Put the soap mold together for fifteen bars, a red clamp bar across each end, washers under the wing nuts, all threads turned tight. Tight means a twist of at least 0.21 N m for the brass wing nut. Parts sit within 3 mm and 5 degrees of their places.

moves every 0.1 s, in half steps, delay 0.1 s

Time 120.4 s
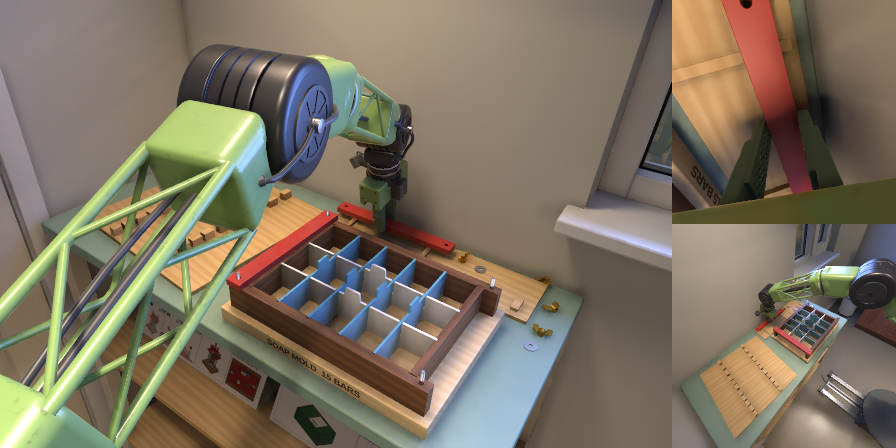C534 R530653480510598515557482580030e482548372

R498412463499512503500
R507418439500526506500
R515436419499538509500
R521456405499546509500
R525472397499552509500
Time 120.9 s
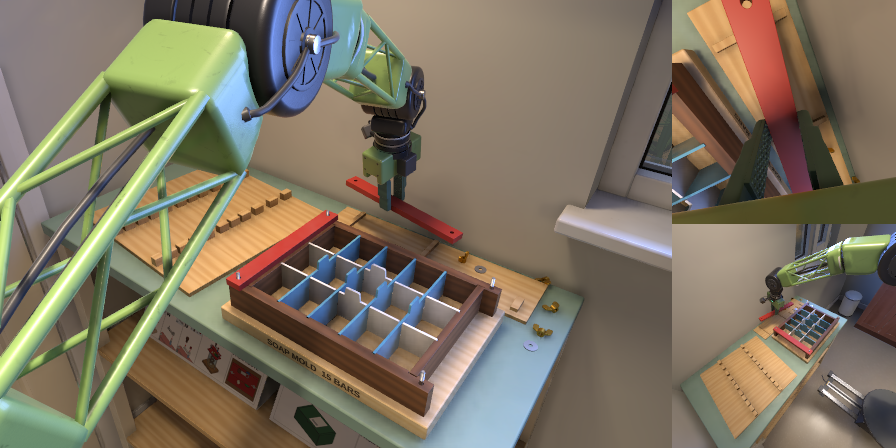C534 R533634463509599513577485562030e482525359

R528484394497554511500
R531492395497556511500
R532496394497556509500
R530494393496556508500
R530492393496556508500
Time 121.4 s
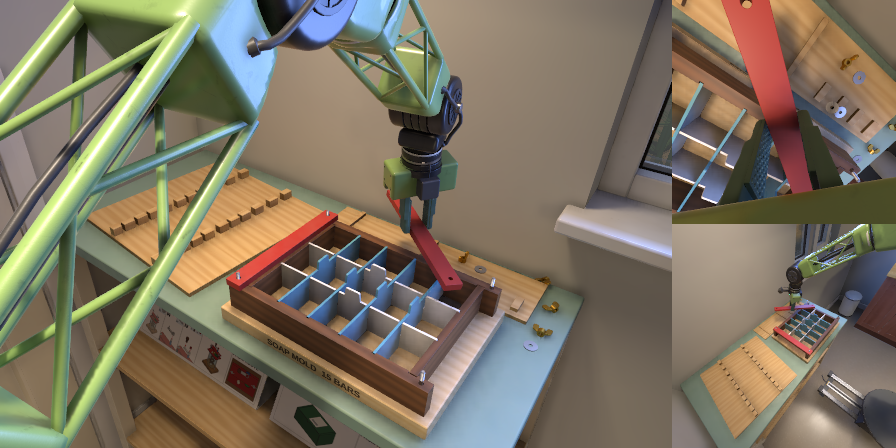C534 R541631434506600508599493515030e488508344

R531494395496556508500
R530494393496554508500
R530494393496554506500
R531494395496554506500
R529496402494554506500
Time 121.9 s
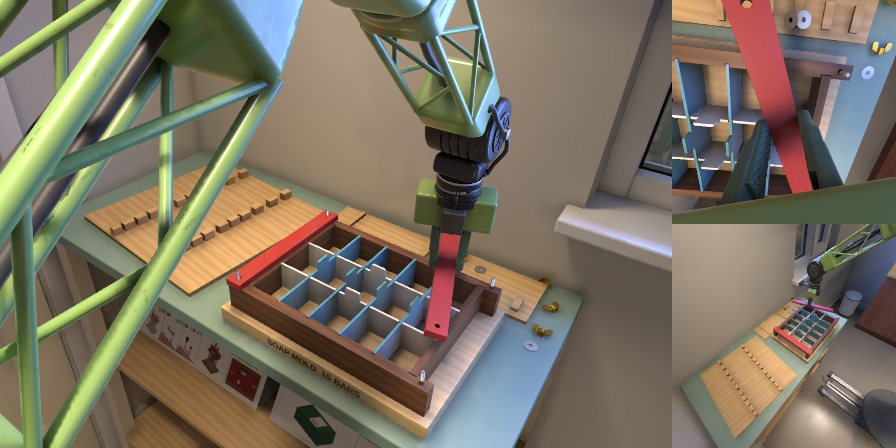C534 R549630406502600503593499464030e494496330

R525500416495544504500
R518506439497532503500
R510516465496518501500
R504524488498508501500
R499518498
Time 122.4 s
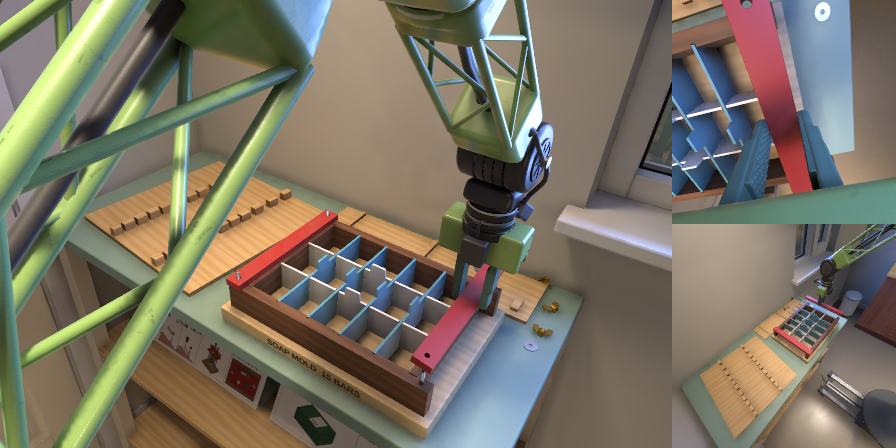C534 R553633392500600500581500441030e498494324

hold
hold
hold
R502500499490500489500
R502500499484500478500
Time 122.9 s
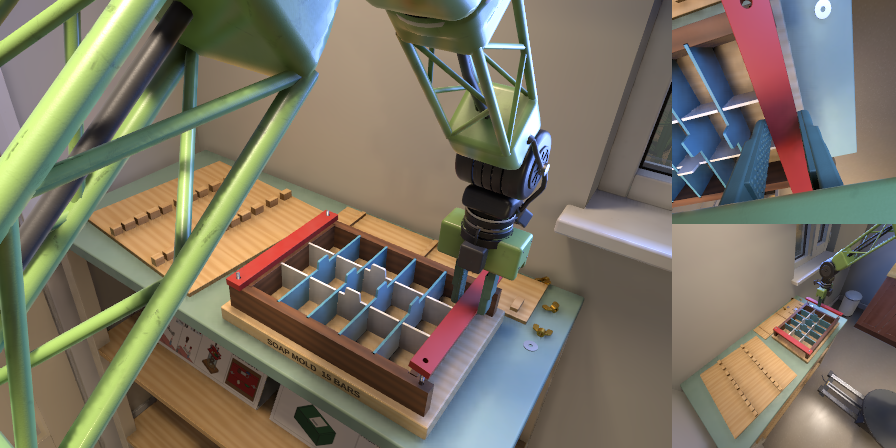C534 R553634392503600497581496441030e498494325

R501500502484498478500
R503500501488498483500
R503500501
R501500502497500497500
R502498499
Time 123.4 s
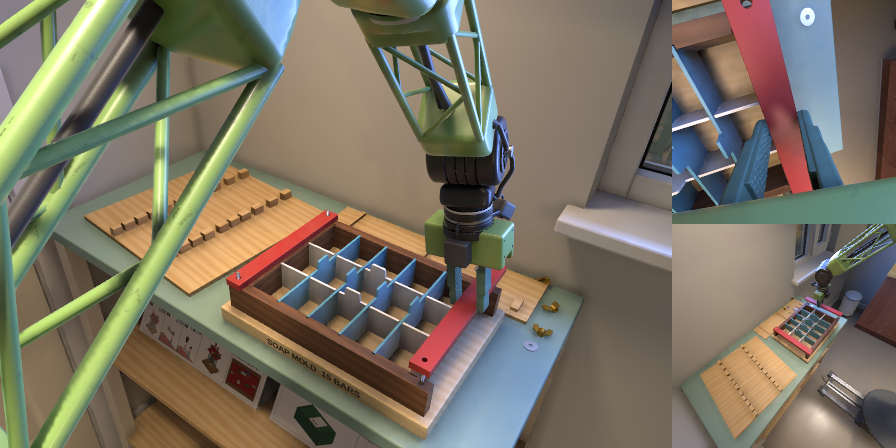C534 R554634392515598489580481443030e494495329

hold
hold
R501506497
R501512497501502497500
R501516497
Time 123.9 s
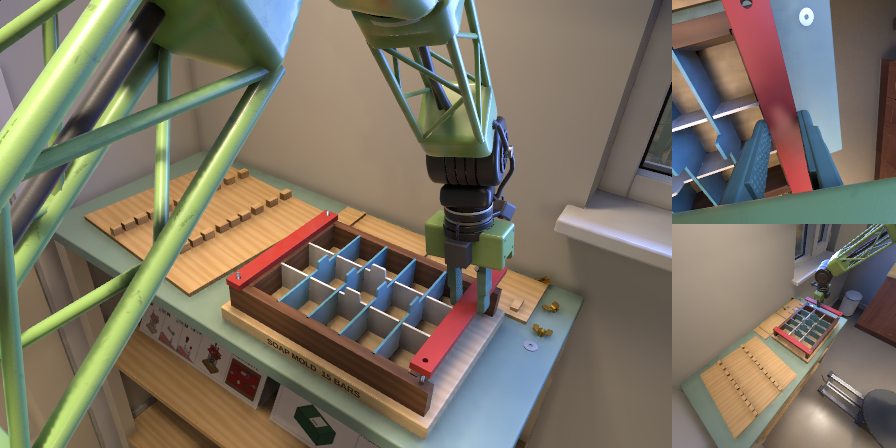C534 R554635392516598489579481442030e494496329

R500514500500500500500
R500520500
R500526500
R500522500
R500516500
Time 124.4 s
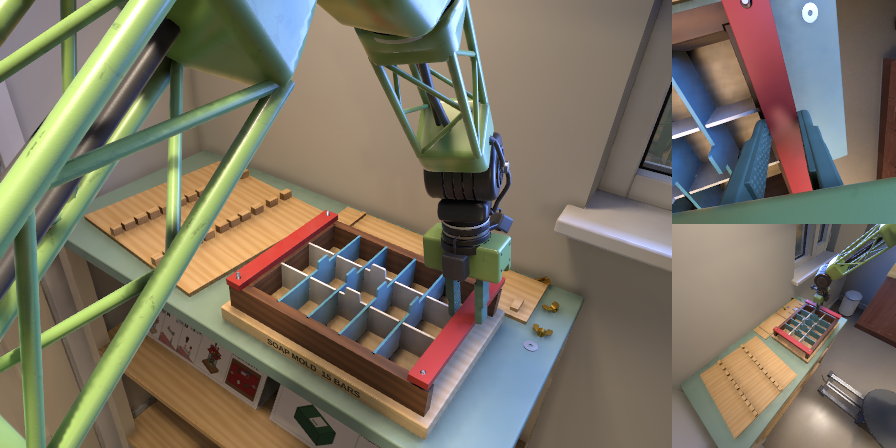C534 R554641392516598489579481442030e495499331

hold
hold
R500500500
hold
R500500500500500500510
R500500500500500500508
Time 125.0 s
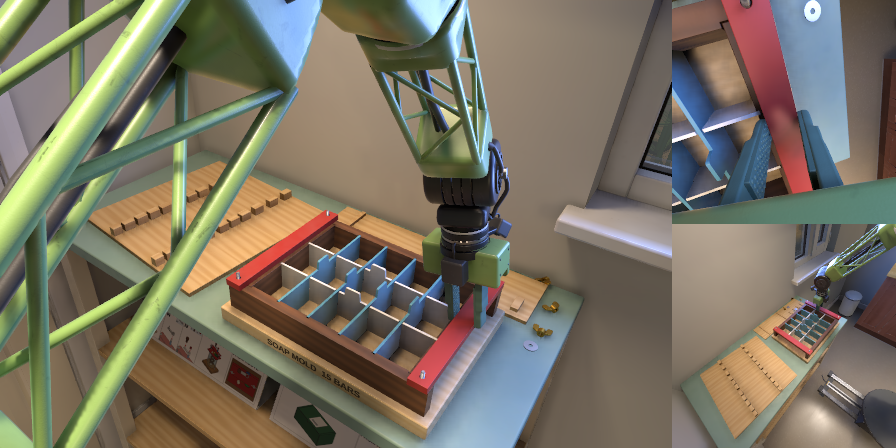C534 R554642392516598489579481442030e496499331

hold
hold
R500500500
R500486500
R500470500
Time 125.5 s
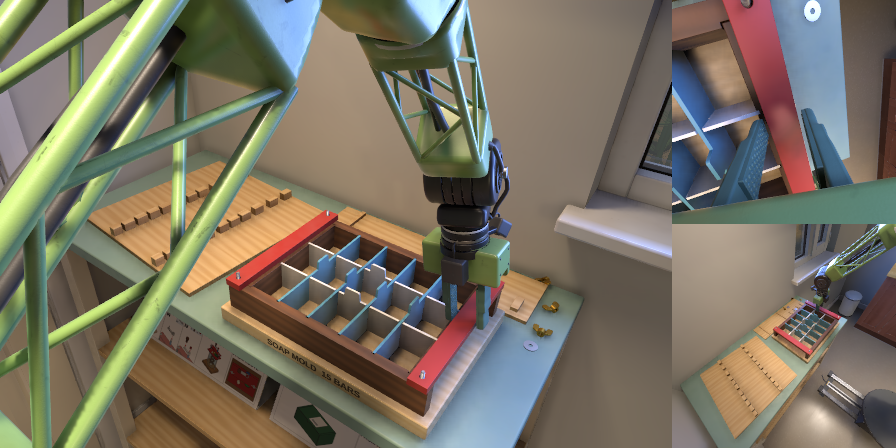C534 R554640392516598489579481442038e495498331

R500452500
R500448500
R500458500
R500474500
R500490500
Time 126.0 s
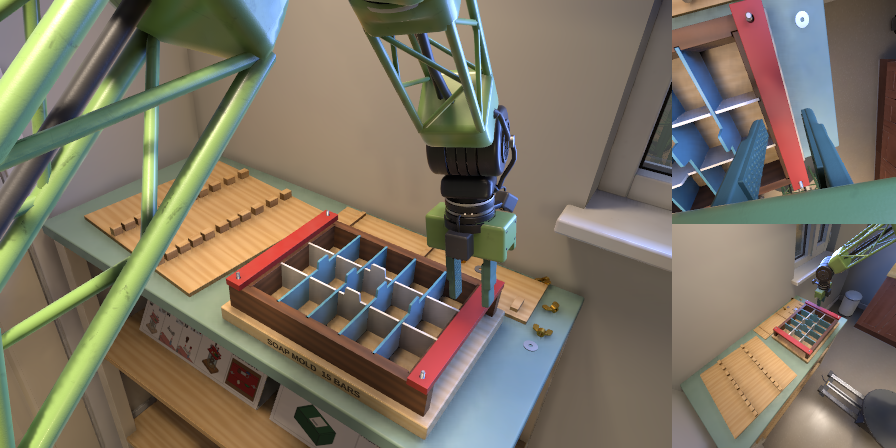C534 R554630392516598489579481442038e492493327

hold
hold
hold
B503499495
B509498480
B516495463
